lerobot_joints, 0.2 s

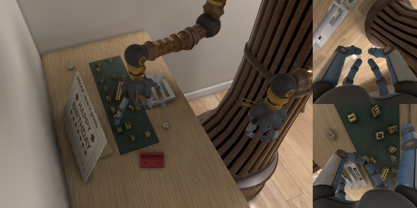R joints -17 8 -1 98 0 -105 86, 569 -83 885, 1 0 -100, 38 -93 0, 11, tips 0 -14 164, 128 0 171, 0 16 164, -127 0 172. L joints -5 -50 1 137 1 -87 94, 177 241 874, 0 0 -100, -1 -100 0, 34, tips 0 27 179, 27 0 179, 0 -27 178, -27 0 179. Torso joints 558. Base. Camera 826 639 1844, -27 -57 -78, -91 42 0
{"right_j1.pos": -17.0, "right_j2.pos": 7.7, "right_j3.pos": -0.9, "right_j4.pos": 97.8, "right_j5.pos": 0.2, "right_j6.pos": -105.0, "right_j7.pos": 85.7, "right_grip.pos": 5, "right_thumb_x.pos": 0.0, "right_thumb_y.pos": -14.2, "right_thumb_z.pos": 163.9, "right_index_x.pos": 127.8, "right_index_y.pos": 0.1, "right_index_z.pos": 170.8, "right_middle_x.pos": 0.4, "right_middle_y.pos": 16.0, "right_middle_z.pos": 163.6, "right_ring_x.pos": -126.7, "right_ring_y.pos": 0.4, "right_ring_z.pos": 171.5, "left_j1.pos": -5.0, "left_j2.pos": -50.0, "left_j3.pos": 1.3, "left_j4.pos": 137.4, "left_j5.pos": 1.1, "left_j6.pos": -87.2, "left_j7.pos": 93.6, "left_grip.pos": 17, "left_thumb_x.pos": 0.0, "left_thumb_y.pos": 26.9, "left_thumb_z.pos": 178.8, "left_index_x.pos": 26.5, "left_index_y.pos": 0.0, "left_index_z.pos": 178.6, "left_middle_x.pos": 0.0, "left_middle_y.pos": -26.6, "left_middle_z.pos": 178.5, "left_ring_x.pos": -27.1, "left_ring_y.pos": 0.1, "left_ring_z.pos": 179.3, "t1.pos": 558.2, "forward.pos": 0.0, "left.pos": 0.0, "turn_left.pos": 0.0}

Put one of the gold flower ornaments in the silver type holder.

{"right_j1.pos": -15.1, "right_j2.pos": 3.8, "right_j3.pos": -2.1, "right_j4.pos": 103.2, "right_j5.pos": 0.3, "right_j6.pos": -107.2, "right_j7.pos": 63.1, "right_grip.pos": 0, "right_thumb_x.pos": 0.0, "right_thumb_y.pos": -1.3, "right_thumb_z.pos": 153.8, "right_index_x.pos": 118.8, "right_index_y.pos": 0.1, "right_index_z.pos": 175.8, "right_middle_x.pos": 0.4, "right_middle_y.pos": -3.0, "right_middle_z.pos": 148.7, "right_ring_x.pos": -117.7, "right_ring_y.pos": 0.3, "right_ring_z.pos": 176.5, "left_j1.pos": -5.0, "left_j2.pos": -50.0, "left_j3.pos": 1.3, "left_j4.pos": 137.4, "left_j5.pos": 1.1, "left_j6.pos": -87.3, "left_j7.pos": 93.6, "left_grip.pos": 18, "left_thumb_x.pos": 0.0, "left_thumb_y.pos": 27.1, "left_thumb_z.pos": 178.6, "left_index_x.pos": 26.7, "left_index_y.pos": 0.0, "left_index_z.pos": 178.6, "left_middle_x.pos": 0.0, "left_middle_y.pos": -27.3, "left_middle_z.pos": 178.8, "left_ring_x.pos": -27.4, "left_ring_y.pos": 0.0, "left_ring_z.pos": 178.8, "t1.pos": 558.2, "forward.pos": 0.0, "left.pos": 0.1, "turn_left.pos": 0.0}
